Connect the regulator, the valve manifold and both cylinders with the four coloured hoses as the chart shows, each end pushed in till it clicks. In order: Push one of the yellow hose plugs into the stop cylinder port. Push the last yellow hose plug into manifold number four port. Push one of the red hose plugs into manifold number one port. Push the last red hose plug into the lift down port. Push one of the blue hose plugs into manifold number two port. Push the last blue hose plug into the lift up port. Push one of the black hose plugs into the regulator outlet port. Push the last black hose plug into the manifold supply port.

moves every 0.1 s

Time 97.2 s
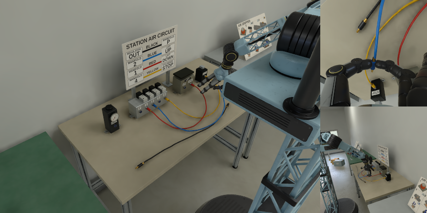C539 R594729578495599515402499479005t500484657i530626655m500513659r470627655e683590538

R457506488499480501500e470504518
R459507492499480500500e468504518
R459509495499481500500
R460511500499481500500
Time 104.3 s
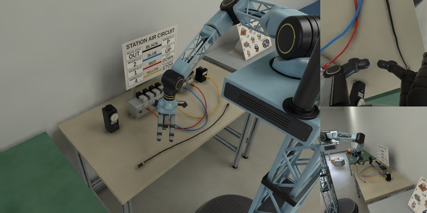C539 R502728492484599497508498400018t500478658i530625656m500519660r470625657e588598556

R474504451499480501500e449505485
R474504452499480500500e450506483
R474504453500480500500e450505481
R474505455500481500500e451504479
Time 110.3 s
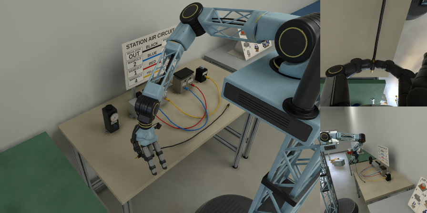C539 R477731445488598487562497422005t500484657i530626655m500512659r470626655e541603535

R501484506500520499500
R499488508501520499500e510505506
R498493509501520499500
R496495511500520500500
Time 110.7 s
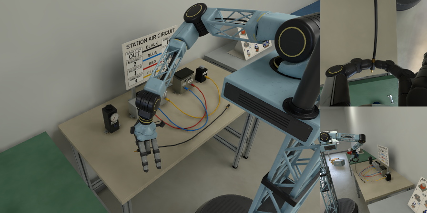C539 R477726447486599491541497409005t500484657i530626655m500512659r470626655e546604538

R494498514500520500500
R493500516500520500500e510509504
R491502518501520500500e510512503
R491503519500520500500e510514502
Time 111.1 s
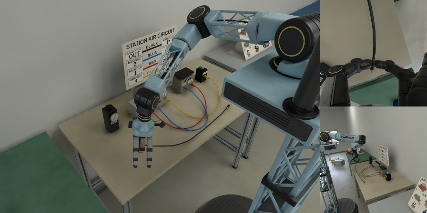C539 R475726453484599495513497401005t500484657i530626655m500512659r470626655e550608539

R490505520500520499500e509513502
R488506522500520500500e507512501
R486507523500520500500e506512500
R485509525501520500500e505513499
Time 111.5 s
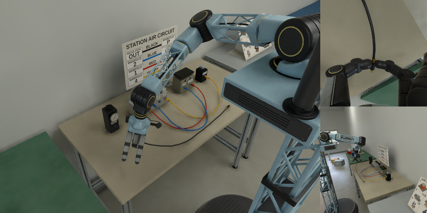C539 R470728463484599500481497402005t500484657i530626655m500512659r470626655e553613540

R483510526501520500500e504513498
R482512527500520500500e503513497
R480513528500520500500e502514496
R478514530500520500500e500514495
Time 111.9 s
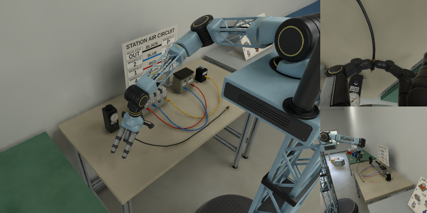C539 R462733474485599504454497411005t500484657i530626655m500512659r470626655e554619539

R477514530500519500500e497514493
R476513530500518500500e495512492
R478511526501514500500e495509493
R481508522501509501500e494507494
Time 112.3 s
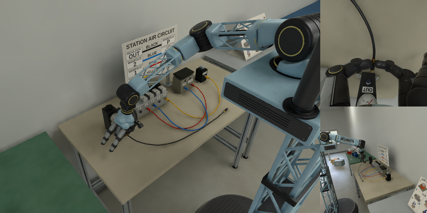C539 R453738486488599507433497425005t500484657i530626655m500512659r470626655e553624536

R485505518501504501500e496503496
R489503513
R494501507
hold
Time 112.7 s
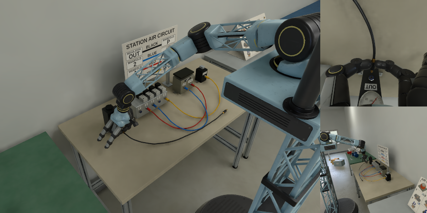C539 R449740492488599508431497428005t500484657i530626655m500512659r470626655e551624534

hold
hold
hold
hold
hold
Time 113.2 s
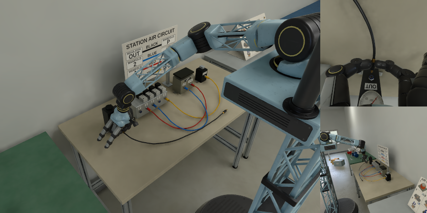C539 R449740492487599509431497428005t500484657i530626655m500512659r470626655e551624534

R494500505498501499500
R488500509497502498500
R488500510498501498500
R493500507499500499500
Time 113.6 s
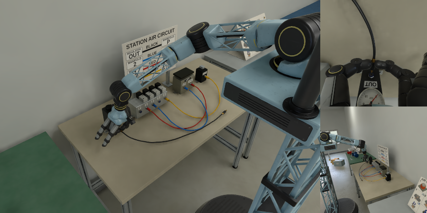C539 R445740495489599506430497429005t500484657i530626655m500512659r470626655e549624533

R497499505e499502499
R497499504e500503499
R497500504
R496500504
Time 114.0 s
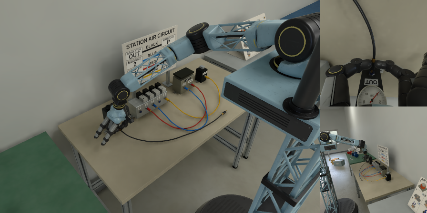C539 R444740497490599506430497429005t500484657i530626655m500512659r470626655e549624533

R496500505
R495500506
R494500507
R494500507
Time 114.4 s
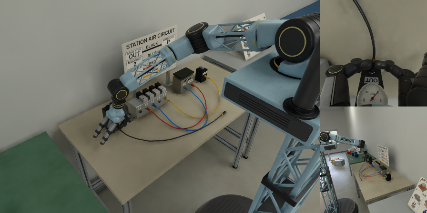C539 R443740498490599506430497429005t500484657i530626655m500512659r470626655e548624532

R495499508
R495499509
R494499509
R494499509
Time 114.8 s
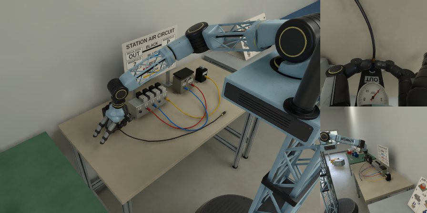C539 R442740499489599506430497429005t500484657i530626655m500512659r470626655e547624532

R495500507
hold
hold
R497499505e501502500
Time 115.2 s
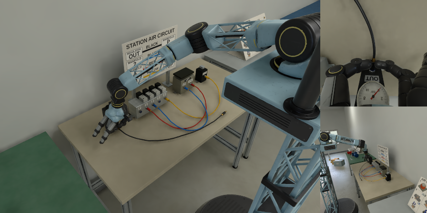C539 R441740499490599506430497429005t500484657i530626655m500512659r470626655e547623532

R498500503e501503500
R500500501e501502500
R501500499
R501500498
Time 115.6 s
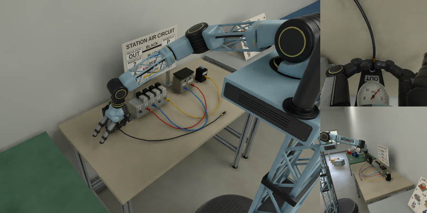C539 R442740499489599506430497429005t500484657i530626655m500512659r470626655e548624532

hold
R501500499
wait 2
R500500500t500509495m500485492
Rt500500499m500499500
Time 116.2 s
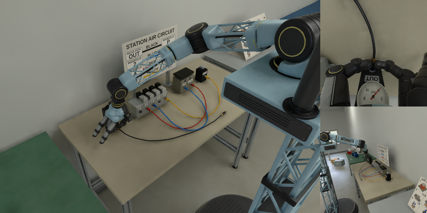C539 R442740499490599506430497429006t500483657i530626655m500512659r470626655e548624532

Rt500499500m500500501
R500501500m500501500
Rt500499500
R500500500m500501500
R502494500t500495500m500504500
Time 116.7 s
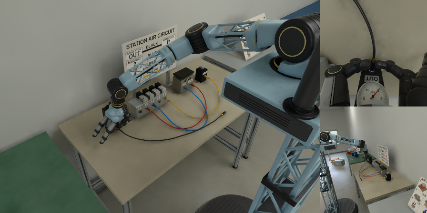C539 R442740499490599506430497429009t500482657i530626655m500514660r470626655e547624532

R505487499t500495500m500505500
R513480499t500496500e512490512
R523477500t500499500i500499501r500499501e519489517
R536478504t500501500e531488523
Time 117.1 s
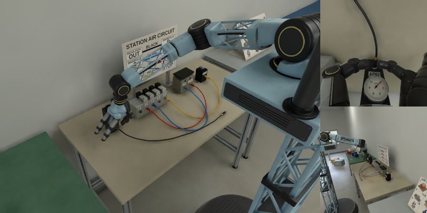C539 R446733499489599506430497429018t500477657i530626656m500519660r470626655e552620537

R546481507e537487525
R554486510t500501501e545488526
R557491512500501499500e547490524
R558495513500504499500e550492522
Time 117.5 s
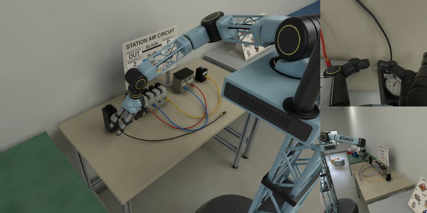C539 R467727502489599506430496429017t500478658i530625656m500519660r470625656e570615547

R558497514500508499500e550496518
R558498515500511499500e552499515
R558499515500512499500e553499513
R557500516500513499500e555498511
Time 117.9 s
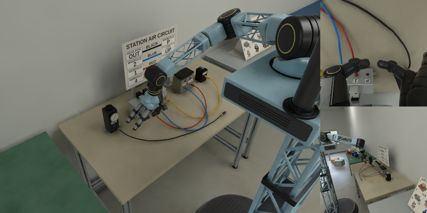C539 R490726507489599508421497439017t500479658i530625656m500519660r470625656e591614553

R557501516500514499500e554498508
R557501517500514499500e555498505
R557502517501514499500e556498503
R556502517501514499500e557499500
